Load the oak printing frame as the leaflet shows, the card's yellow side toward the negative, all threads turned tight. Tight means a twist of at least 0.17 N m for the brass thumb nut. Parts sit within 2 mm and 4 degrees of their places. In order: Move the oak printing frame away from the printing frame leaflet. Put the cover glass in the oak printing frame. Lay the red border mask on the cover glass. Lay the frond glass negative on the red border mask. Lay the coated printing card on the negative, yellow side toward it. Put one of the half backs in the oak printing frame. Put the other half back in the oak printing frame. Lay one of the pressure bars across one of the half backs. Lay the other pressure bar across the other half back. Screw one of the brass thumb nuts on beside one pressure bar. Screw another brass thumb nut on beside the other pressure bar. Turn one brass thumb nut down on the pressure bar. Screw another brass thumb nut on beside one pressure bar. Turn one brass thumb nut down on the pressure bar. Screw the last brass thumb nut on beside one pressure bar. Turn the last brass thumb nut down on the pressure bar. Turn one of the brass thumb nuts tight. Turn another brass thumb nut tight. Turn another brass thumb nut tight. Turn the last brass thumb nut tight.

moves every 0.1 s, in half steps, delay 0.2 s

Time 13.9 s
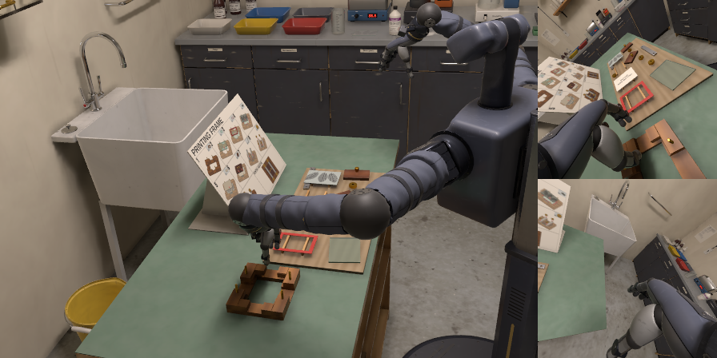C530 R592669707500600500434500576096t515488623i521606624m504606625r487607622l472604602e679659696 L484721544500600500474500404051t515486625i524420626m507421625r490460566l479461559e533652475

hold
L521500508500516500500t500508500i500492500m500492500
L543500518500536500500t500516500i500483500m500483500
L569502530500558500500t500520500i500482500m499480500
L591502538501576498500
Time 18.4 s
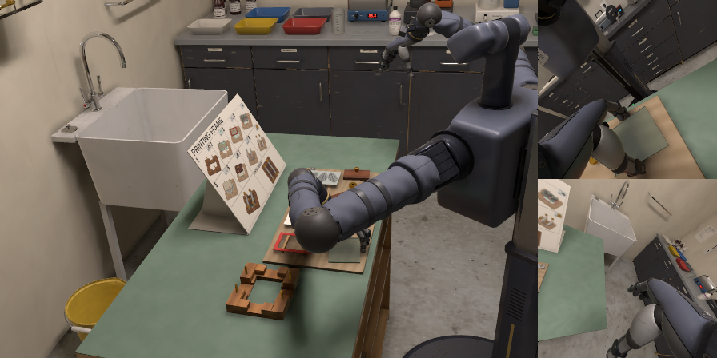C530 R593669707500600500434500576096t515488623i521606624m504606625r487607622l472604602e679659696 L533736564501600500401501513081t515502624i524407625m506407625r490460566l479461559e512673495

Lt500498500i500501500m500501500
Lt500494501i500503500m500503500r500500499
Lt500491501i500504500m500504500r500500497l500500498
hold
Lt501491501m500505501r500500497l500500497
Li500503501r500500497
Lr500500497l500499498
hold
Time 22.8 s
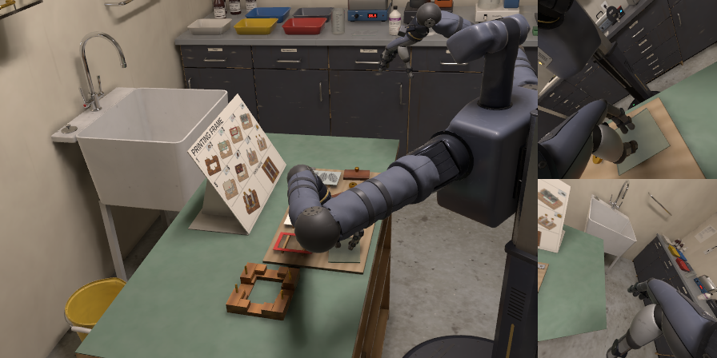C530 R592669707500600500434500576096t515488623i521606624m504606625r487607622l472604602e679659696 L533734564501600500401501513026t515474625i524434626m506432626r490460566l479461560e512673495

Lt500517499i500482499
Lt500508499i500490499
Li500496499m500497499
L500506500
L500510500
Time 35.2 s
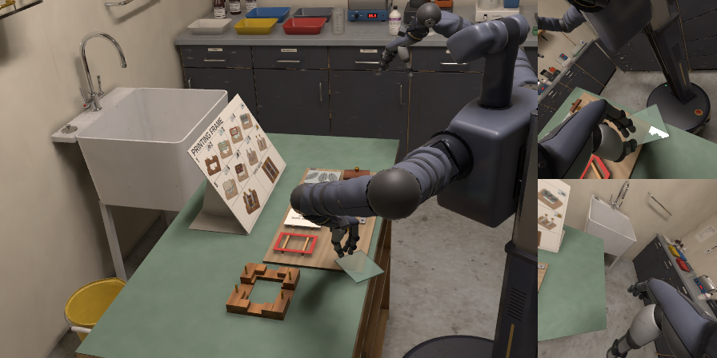C530 R592669707500600500434500576096t515488623i521606624m504606625r487607622l472604602e679659696 L531724543501600501422501437006t515466624i524445626m506446625r490460566l478461559e546640472

Lt500507500i500488500m500487500
Lt500517500i501480500m500479500
Lt500524500i500476501m500478500
Lt500526500i499477500m500473500
Lt500526500i499473499m500474500
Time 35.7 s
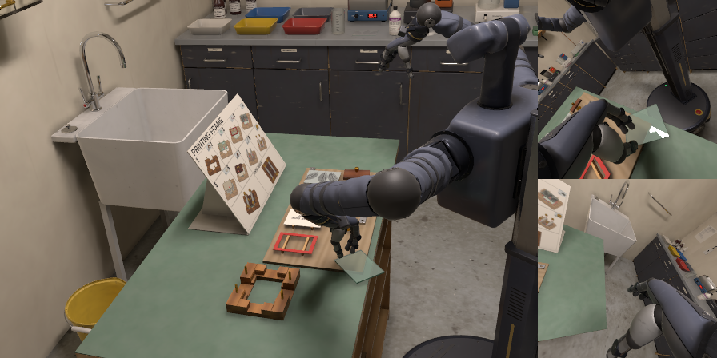C530 R592669707500600500434500576096t515488623i521606624m504606625r487607622l472604602e679659696 L531724543501600501422501437026t515474625i524433626m506433626r490460566l478461559e546640472

Lt500522499i499478499m500476499
hold
Li500494499
Lm500498500
hold
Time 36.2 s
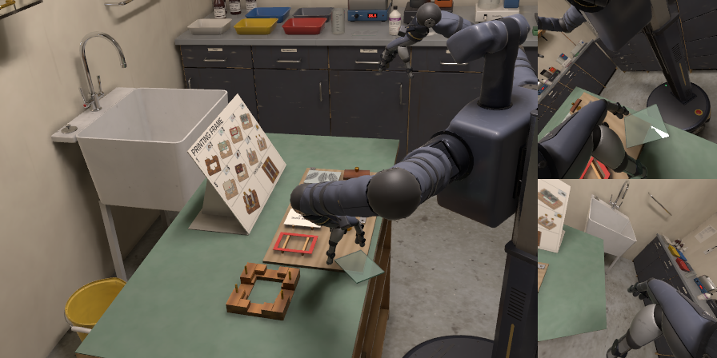C530 R592669707500600500434500576096t515488623i521606624m504606625r487607622l472604602e679659696 L531724543501600501422501437094t515508624i523400626m506399625r490460566l478461559e546640472

L504504501500502500500
L512510503500508500500
L515514504500512500500
L517514505500514500500
L519516505500514500500
L519516505500514500500
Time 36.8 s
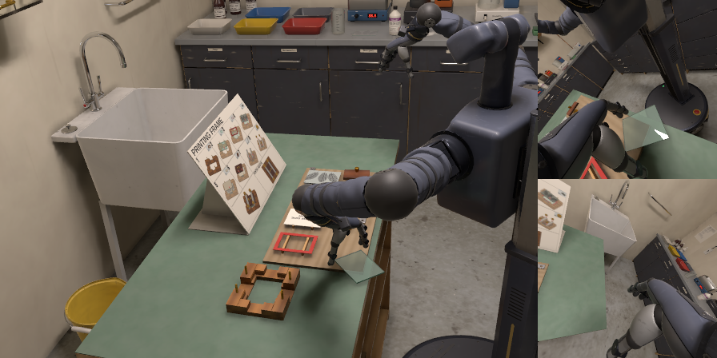C530 R592669707500600500434500576096t515488623i521606624m504606625r487607622l472604602e679659696 L533725544501600501419501441096t515509624i523398625m506398625r490460566l478461559e544640472

L517516505500514500500
L517516505500514500500
L517514505500512500500
L513510504500510500500
L508506502500506500500
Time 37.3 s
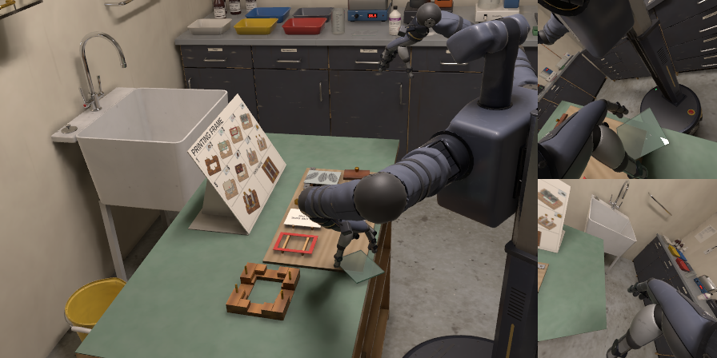C530 R592669707500600500434500576096t515488623i521606624m504606625r487607622l472604602e679659696 L538730545501600501412501452096t515509624i523398625m506398625r490460566l478461559e540643474

L504504501
hold
hold
hold
hold
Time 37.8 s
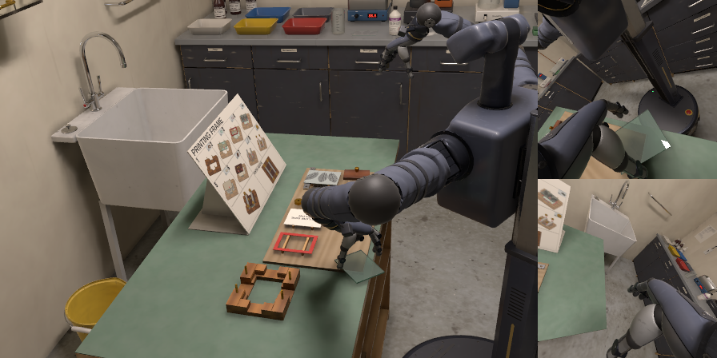C530 R592669707500600500434500576096t515488623i521606624m504606625r487607622l472604602e679659696 L540732546501600501410501457096t515509624i523398625m506398625r490460566l478461559e538644475

L500510500
L498520499500502500500
L498522499
L498520499
L500516500
L500510500
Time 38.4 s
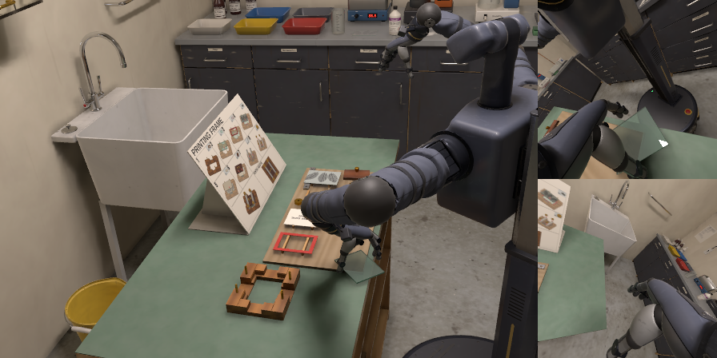C530 R592669707500600500434500576096t515488623i521606624m504606625r487607622l472604602e679659696 L539735546501600501410501457096t515509624i523398625m506398625r490460566l478461559e536645475

L500506500
hold
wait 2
Lt500493500i500506500m500505500
hold
L502500501t500494500i500506500m500505500
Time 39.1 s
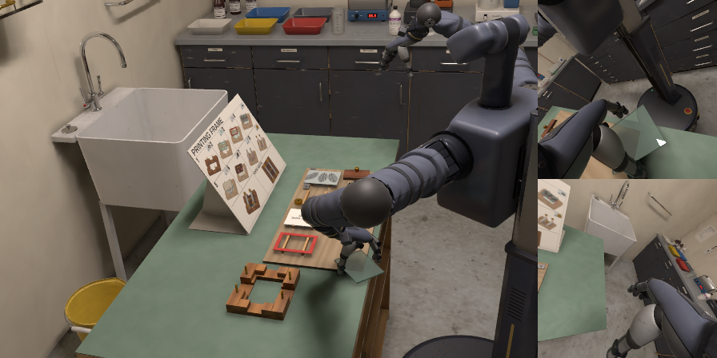C530 R592669707500600500434500576096t515488623i521606624m504606625r487607622l472604602e679659696 L539738546501600501410501457095t515508624i523399625m506398625r490460566l478461559e534646476

Lt500494500i500506500m500505500
Lt500493500i500506500m500505500
Lt500498500i500501500m500505500
Lt500495501i500503501m500501500
Lt500491501i500506501m500503500r500500498l501500499
Lt500485501i500508501m500505500r500500497l501499497
Lm500506500r500500497
Lr500500497l501500497
Lt501486501i499508501r500500497l500500498
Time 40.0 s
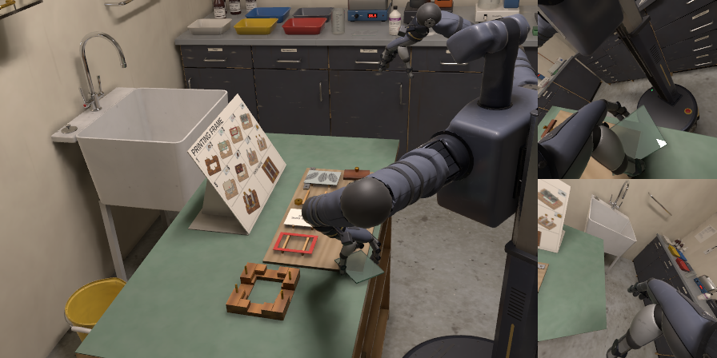C530 R592669707500600500434500576096t515488623i521606624m504606625r487607622l472604602e679659696 L540738546501600501410501457079t515500624i524406625m506406625r490460564l479461558e534646476

Lr500500497l500500498
hold
Lr500499497l500499498
hold
hold
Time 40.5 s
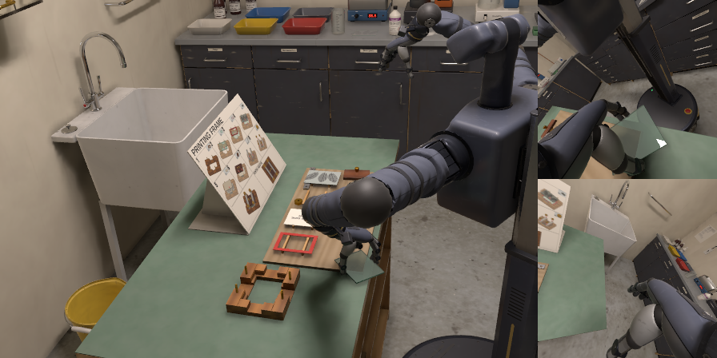C530 R592669707500600500434500576096t515488623i521606624m504606625r487607622l472604602e679659696 L540738546501600501410501457079t515500624i524406625m506406625r490460560l479460554e534646476

L498490501500496500500t502483500i500509500m500507500r500499498l500499498
L494482500500490500500
L482474499500476500500
L471470500500460500500i499510501r499499499
L463464500500450500500t500483500
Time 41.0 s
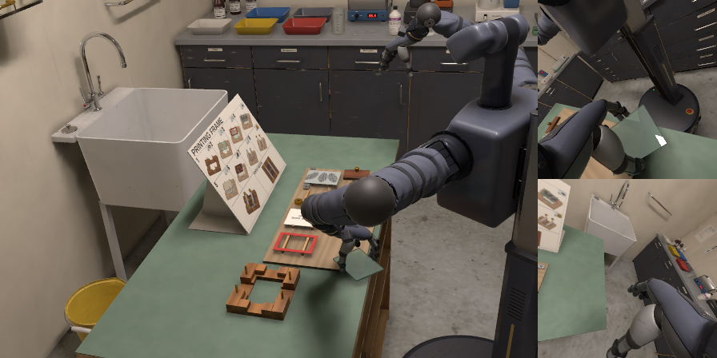C530 R592669707500600500434500576096t515488623i521606624m504606625r487607622l472604602e679659696 L539735546501600501412501452078t516499624i524406625m507406625r490459557l478459551e536645475

L459462499500444500500
L453464497500438500500
L450468494500436500500
L445478489500434500500
L439488481500430500500
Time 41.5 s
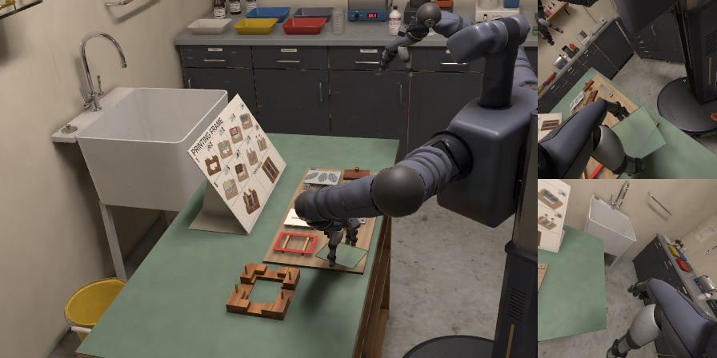C530 R592669707500600500434500576096t515488623i521606624m504606625r487607622l472604602e679659696 L527726545501600501447501415078t515499624i524406625m507406625r490458556l478459551e548638471

L434496475500426500500
L433498473499426502500e528486497
L433500473499428502500e521488500
L433498473501428502500e510478509
L435500473500426500500e493458525
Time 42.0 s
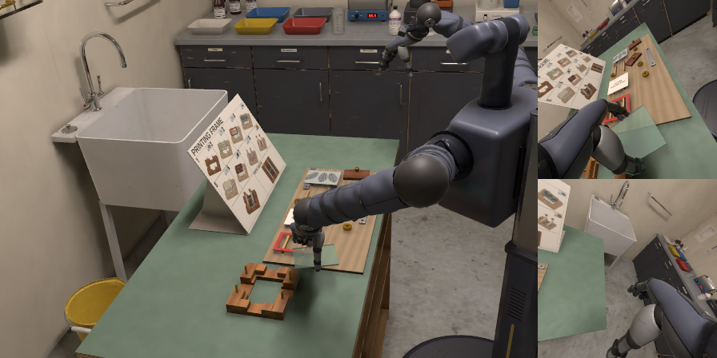C530 R592669707500600500434500576096t515488623i521606624m504606625r487607622l472604602e679659696 L510723540500600501512501401078t515499624i524406625m507406625r490458556l478459551e557633470

L432500475499426502500e475440543
L432500475499428502500
L434498475499428502500
L436500476498430501500
L441502479498436501500e426434625
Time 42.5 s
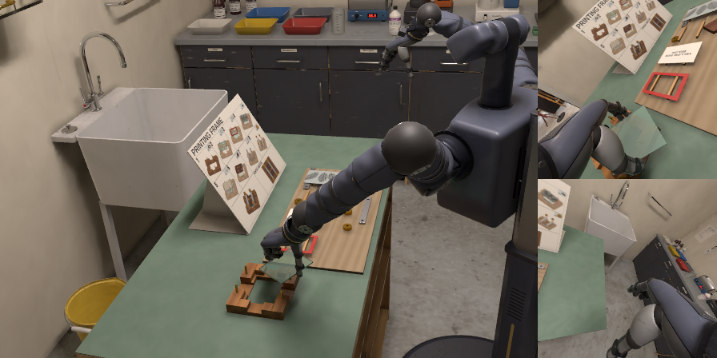C530 R592669707500600500434500576096t515488623i521606624m504606625r487607622l472604602e679659696 L491723533500600501572501431078t515499624i524406625m507406625r490458556l478459551e554621479

L454504485500450500500e437460605
L470508489500466500500e454480576
L485508494499482502500e471494546
L497508497e483500522
Le493500509
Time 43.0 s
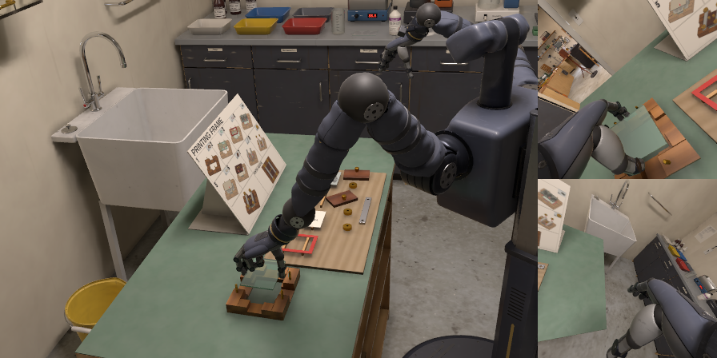C530 R592669707500600500434500576096t515488623i521606624m504606625r487607622l472604602e679659696 L479724528499600500596501471078t515499624i524406625m507406625r490458556l478459551e537607506

L502502501
hold
hold
hold
L502518499
L502536499498502499500
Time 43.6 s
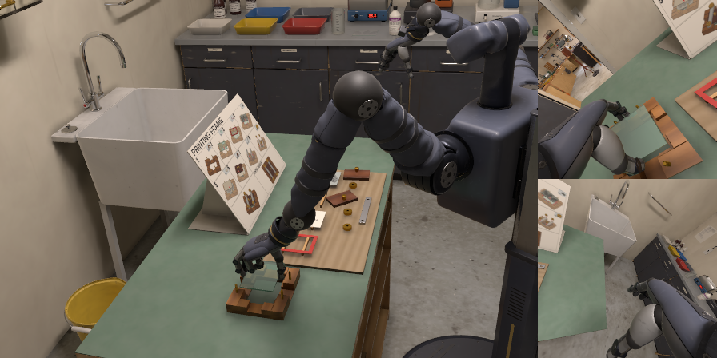C530 R592669707500600500434500576096t515488623i521606624m504606625r487607622l472604602e679659696 L479725528499600500596501472078t515499624i524406625m507406625r490458556l478459551e535607509

L501540498
L498532499
L500524500
L502520501
L502516501
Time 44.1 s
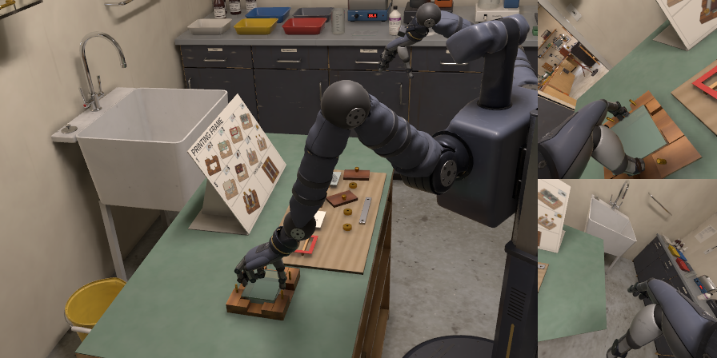C530 R592669707500600500434500576096t515488623i521606624m504606625r487607622l472604602e679659696 L479733528499600499596501471078t515499624i524406625m507406625r490458556l478459551e529611510

L500512500
L500508500
hold
hold
hold
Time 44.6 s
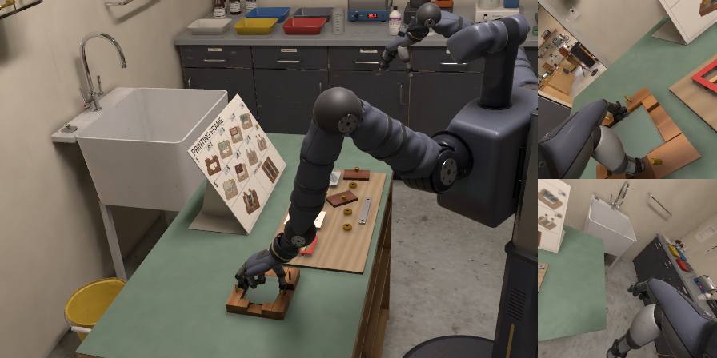C530 R592669707500600500434500576096t515488623i521606624m504606625r487607622l472604602e679659696 L479737528499600499596501471078t515499624i524406625m507406625r490458556l478459551e525614510

hold
Lt500492500i500505500m500504500
Lt500501500i500501500m500501500
Lt500501500i500499500m500498500
Lt500502500i500497500m500497500
Lt500503500i500496500m500496500
Lt500505500i500496500m500496500r500501502l500501501
Lt500503500i500498500m500499500r501503503l501503503
Lr500501506l501502505
L500486500r500500504
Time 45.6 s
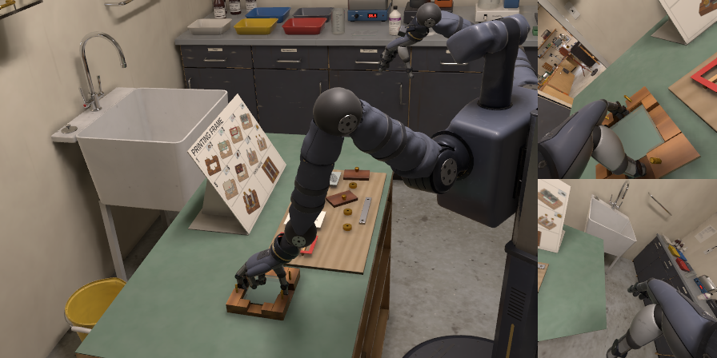C530 R592669707500600500434500576096t515488623i521606624m504606625r487607622l472604602e679659696 L479737528499600499596501471090t515505624i524400625m507401625r490459557l478459552e525615510

L500466500i500501500r500501503l500500502
L502444501r500500502l500500502
L502428499r500500502
L506430500r500500502l500500502
L510444501r500500502
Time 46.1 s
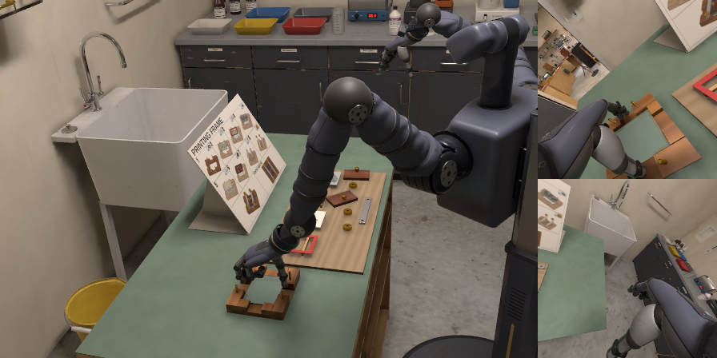C530 R592669707500600500434500576096t515488623i521606624m504606625r487607622l472604602e679659696 L479729528499600499596501471089t515505624i524401625m507401625r490460563l478461557e530610510

L512456501r500500502l501500502e550478483
L510466501e548490470
L508480502e530498473
L504492501e511500489
Le503500497
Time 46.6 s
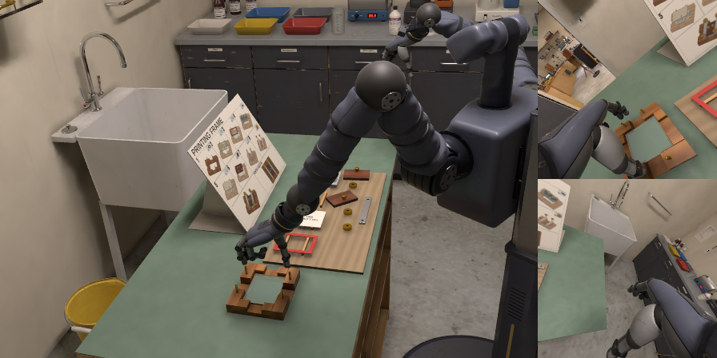C530 R592669707500600500434500576096t515488623i521606624m504606625r487607622l472604602e679659696 L482716528499600499596501471089t515505624i524401625m507401625r490460566l479461559e545602506

hold
hold
hold
L501498504502502499500
L504498516507506498500
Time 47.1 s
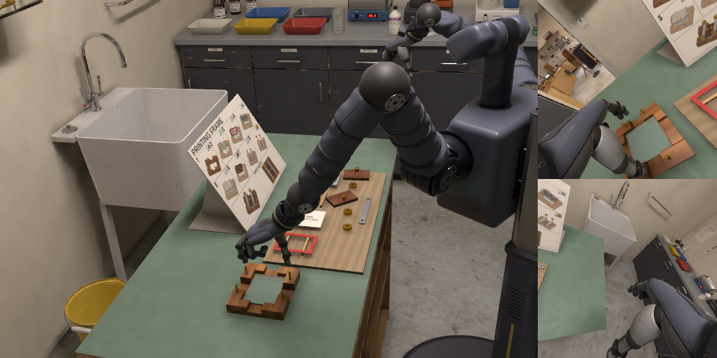C530 R592669707500600500434500576096t515488623i521606624m504606625r487607622l472604602e679660696 L482715528499600499596501471089t515505624i524401625m507401625r490460566l479461560e547602505

L509498527512510495500
L516494540515512492500
L519488549517516490500
L524484555518522488500
L527480558518526488500e517540438
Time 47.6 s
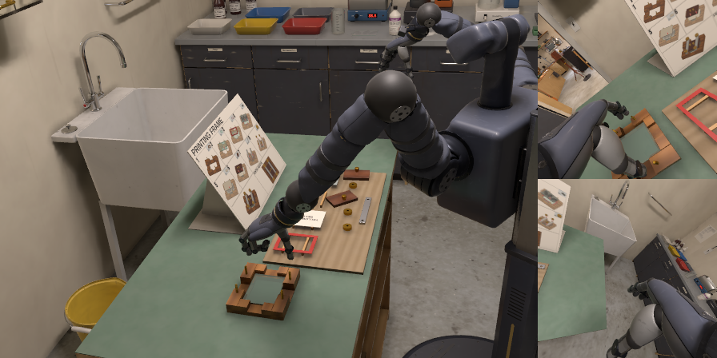C530 R592669707500600500434500576096t515488623i521606624m504606625r487607622l472604602e679659696 L485714536504600508593499464089t515505624i524401625m507401625r490460566l479461560e549604499

L530474556518530488500e518552430
L532470548513530489500e517558432
L531468544510530493500e513564437
L529464537505530497500e508570442
L522462527500528500500e504574447
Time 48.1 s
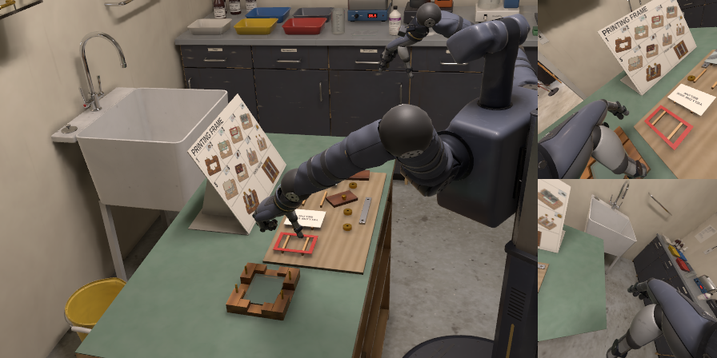C530 R592669707500600500434500576096t515488623i521606624m504606625r487607622l472604602e679659696 L493707550518596519580497441089t515505624i524401625m507401625r490460566l479461560e553615484

L514462516495524503500e498576454
L507462506492520508500e494576461
L498462499490514512500e492570471
L491462495488508513500e488566478
L486462492488504513500e483560485
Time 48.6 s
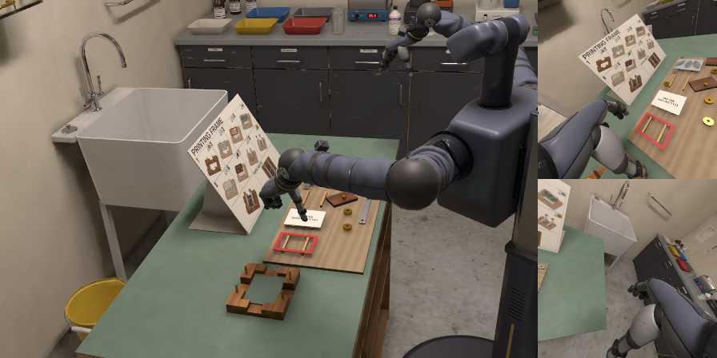C530 R592669707500600500434500576096t515488623i521606624m504606625r487607622l472604602e679659696 L497697555518598512565498424089t515505624i524401625m507401625r490460566l479461560e554634470

L484462489490500514500e484552489
L485464487490498514500e485542494
L485468487492496512500e487534496
L488476490495496511500e488530499
L491484493496496507500e492518500
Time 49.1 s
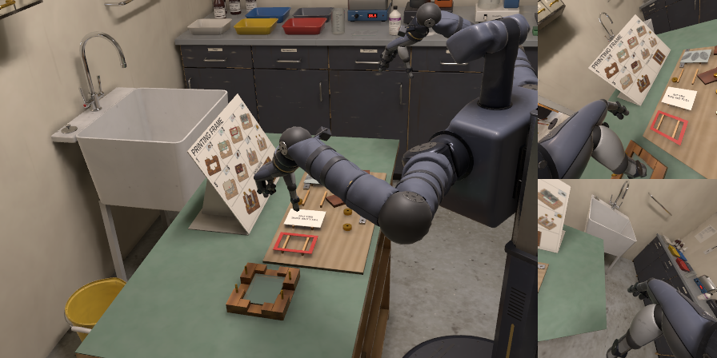C530 R592669707500600500434500576096t515488623i521606624m504606625r487607622l472604602e679659696 L493687552505600502565499424089t515505624i524401625m507401625r490460566l479461560e550650467

L495490496497498503500e494510500
hold
hold
L502504501500502500500t500499500
L506518510500514500500t500503500i500497500m500497500
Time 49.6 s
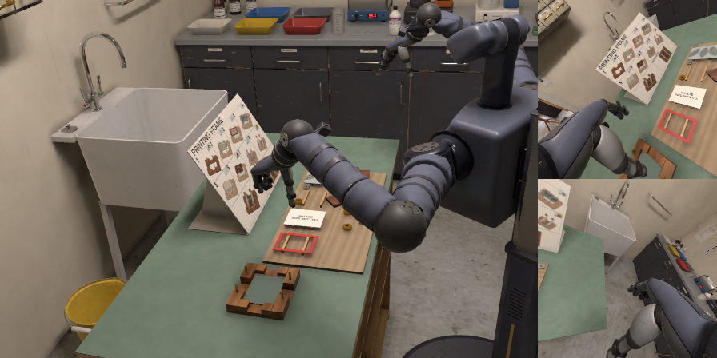C530 R592669707500600500434500576096t515488623i521606624m504606625r487607622l472604602e679659696 L491684551500600500566500425089t515505624i524401625m507401625r490460566l479461560e548654466

L510538524500530500500
L516568540500550500500
L520592553502568501500
L524606563502582501500
L525612565502586501500
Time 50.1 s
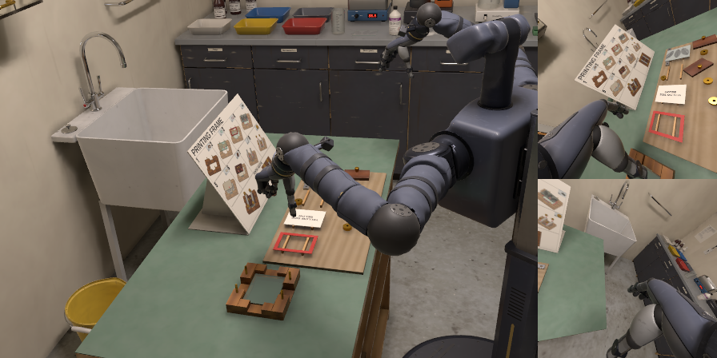C530 R592669707500600500434500576096t515488623i521606624m504606625r487607622l472604602e679659696 L494695557500600500542500409095t515508624i524398625m507399625r490460566l479461560e545656467

L523608558502578501500
L518594547502562501500
L513570529499538502500
L507548512499518502500
L501528502
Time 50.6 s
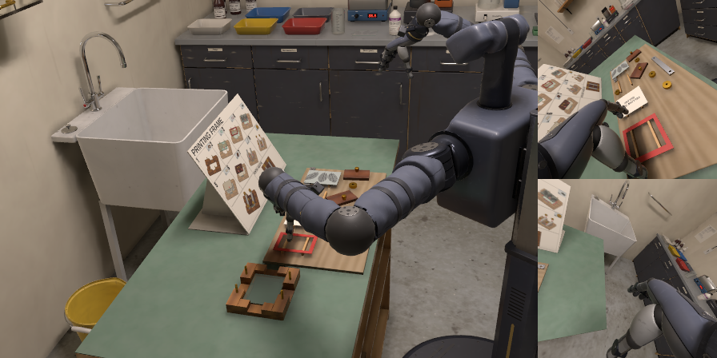C530 R592669707500600500434500576096t515488623i521606624m504606625r487607622l472604602e679659696 L500723572501600501476501403095t515508624i524398625m507398625r490460566l479461560e527663478

L502514501
L500504500
hold
hold
hold
hold
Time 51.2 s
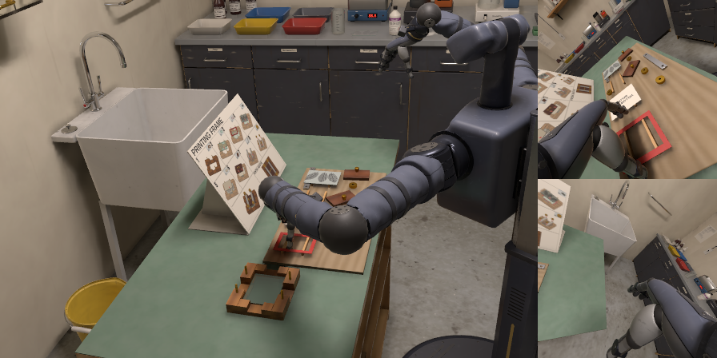C530 R592669707500600500434500576096t515488623i521606624m504606625r487607622l472604602e679659696 L500728573500600501472501404095t515508624i524398625m507398625r490460566l479461560e524664481

L501514498
L501526498
L501528498
L500522500
L500518500
L500514500
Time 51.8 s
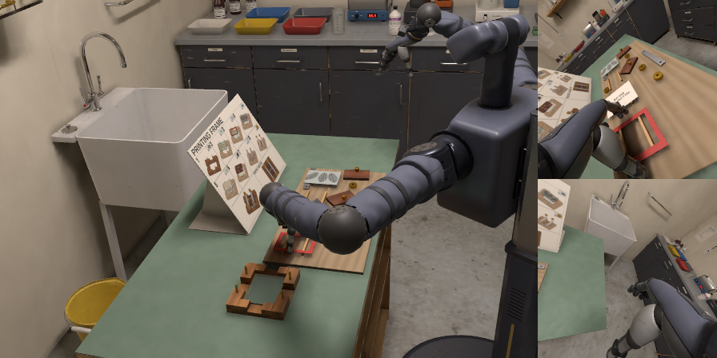C530 R592669707500600500434500576096t515488623i521606624m504606625r487607622l472604602e679659696 L500733572500600501472501404095t515508624i524398625m507398625r490460566l479461560e523664481

L500508500
hold
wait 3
Lt500493500i500507500m500505500
hold
Lt500494500i500506500m500505500
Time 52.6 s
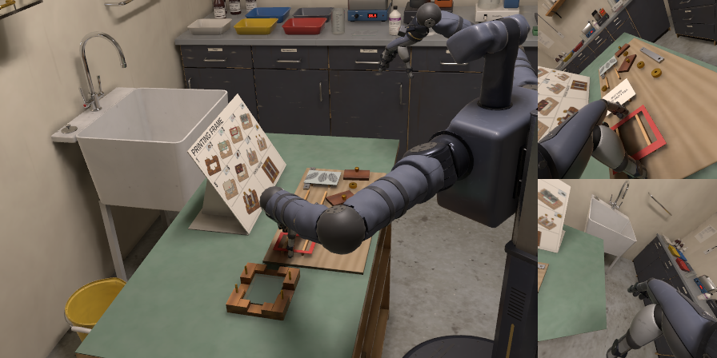C530 R592669707500600500434500576096t515488623i521606624m504606625r487607622l472604602e679659696 L500735573500600501472501404094t515508624i524399625m507399625r490460566l479461560e523665482

Lt500494500i500506500m500505500
Lt500498500i500502500m500505500
Lm500505500
Lt500493501i500504501m500501500
Lt500491501r500500498l500500498
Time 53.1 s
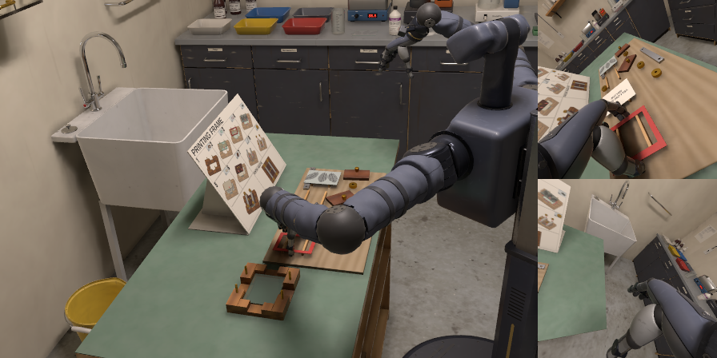C530 R592669707500600500434500576096t515488623i521606624m504606625r487607622l472604602e679659696 L500735573500600501472501404081t515502624i524406625m507406625r490460566l479461560e523665482

Lr500500497l500500497
Lt500493501m500502500r500500497
Li499505500r500500497l500499498
hold
hold
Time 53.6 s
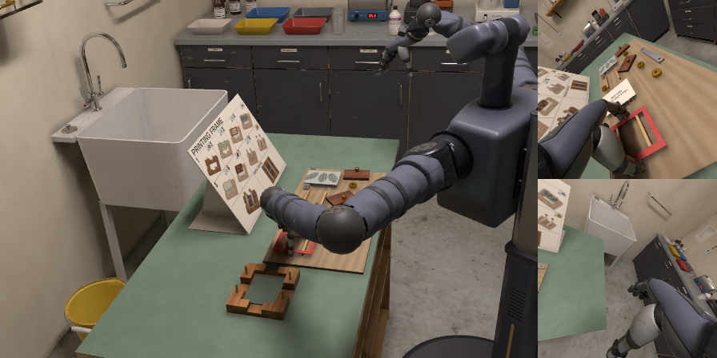C530 R592669707500600500434500576096t515488623i521606624m504606625r487607622l472604602e679659696 L500735573500600501472501404080t515500624i524406625m507405625r490460563l479461557e523665482

L500484500r500499499l500499499
L500466500
L499456496500496500500
L497456489500490500500
L489464474500474500500
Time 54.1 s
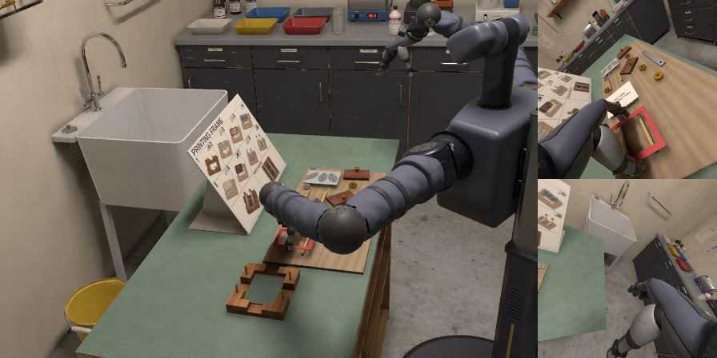C530 R592669707500600500434500576096t515488623i521606624m504606625r487607622l472604602e679659696 L500731572500600501472501404080t515501624i524407625m507405625r490459561l478459555e523664481

L479476455500454500500e553486459
L470488436500434500500e569476453
L466496422500422500500
L463500417500416500500
L461498416500414500500
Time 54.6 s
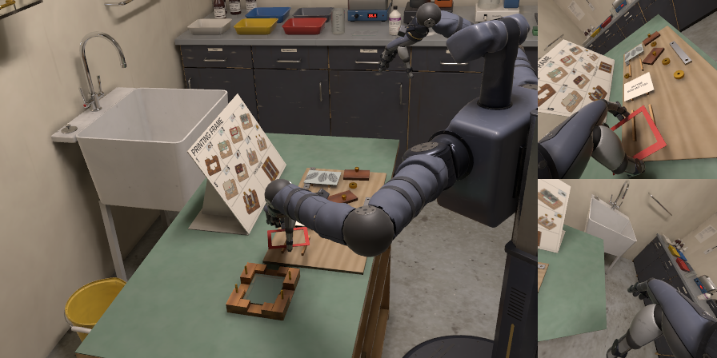C530 R592669707500600500434500576096t515488623i521606624m504606625r487607622l472604602e679659696 L494724561500600501513501401080t515501624i524407625m507405625r490459561l478459555e535660473

L461498416500414500500e556456485
L463500419500416500500e545472488
L463500423500420500500e534488489
L466500428500426500500e521502493
L473504447499444502500e512512493
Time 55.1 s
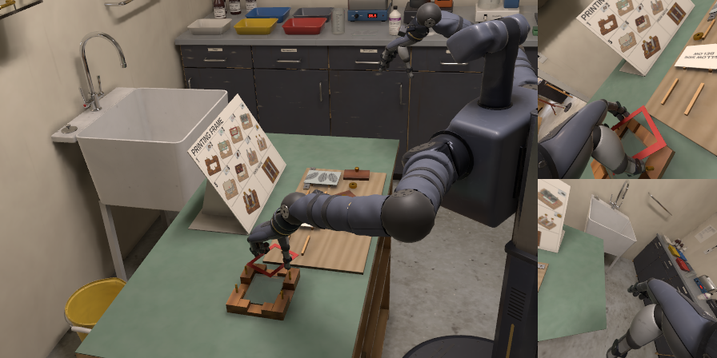C530 R592669707500600500434500576096t515488623i521606624m504606625r487607622l472604602e679659696 L484724538500600500580501440080t515501624i524407625m507405625r490459561l478459555e551649466

L483508466499464502500
L492510483498482499500
L498508493498492499500
L500506500
hold
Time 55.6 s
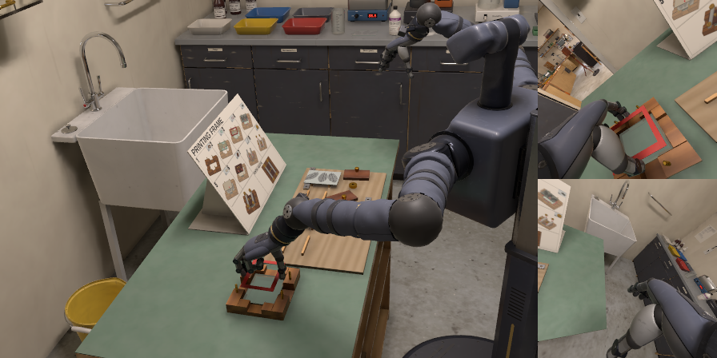C530 R592669707500600500434500576096t515488623i521606624m504606625r487607622l472604602e679660696 L479725528499600500596501473080t515501624i524407625m507405625r490459561l478459555e555650465

hold
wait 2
L500516500498500499500
L498532501497500497500
L498536501
L500532500498500499500
